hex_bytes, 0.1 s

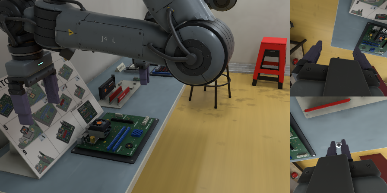R -23 454 1126, 0 100 0, 34 0 94, 18. L -252 285 570, 0 100 0, 27 0 96, 94. Base. Camera 550, -2 42 91, 100 5 0

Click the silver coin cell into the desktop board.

7C66B07F7800800800DDE800800800800800800000800800800
